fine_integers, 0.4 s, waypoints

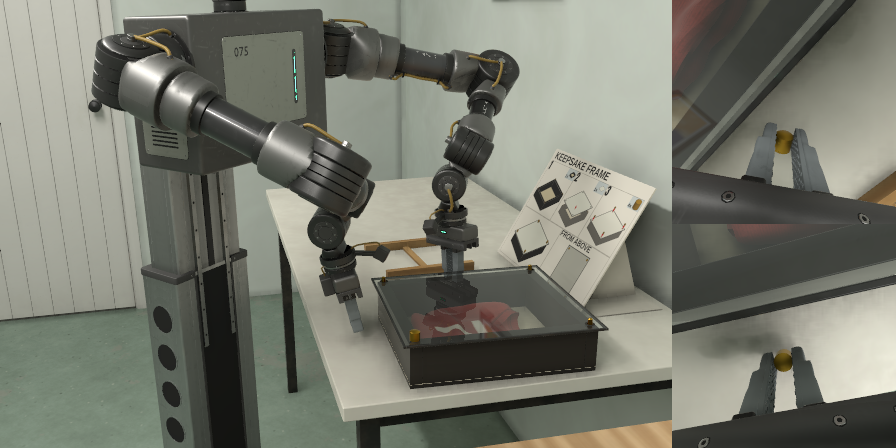R 288 46 35, 15 15 -98, 71 -70 0, 17. L 357 310 58, 6 -3 -100, -96 25 -7, 17. Base. Camera 1066 -993 639, -59 75 -29, 79 61 -4
28786,4575,3502,-28072,-11723,-3080,1725,35695,30955,5780,-18950,24602,-956,1683,0,0,0

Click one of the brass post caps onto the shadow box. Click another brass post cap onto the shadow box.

28716,4999,9053,-27642,-12510,-3025,1177,37192,31534,12525,-21317,23020,-5147,1101,1,0,1
